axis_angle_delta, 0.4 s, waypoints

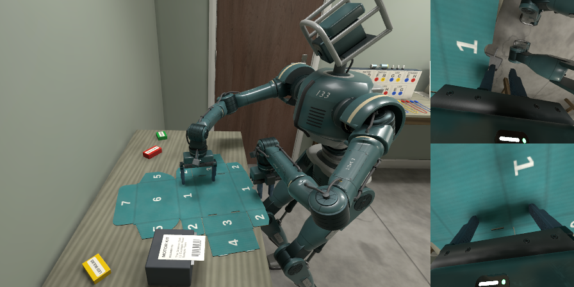R 522 -43 15, 0 1 -100, 100 -6 0, 110. L 290 85 2, -8 1 -100, -100 5 8, 30. Base. Camera 682 750 635, -24 -84 -49, -97 26 2

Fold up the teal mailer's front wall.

right position: -0.3 0.0 -2.0; rotation: 0.03 0.98 0.17 0.6; gripper: 11.0
left position: 1.6 0.0 1.9; rotation: -0.01 -1.00 -0.04 4.5
base: 0.0 0.0 0.0
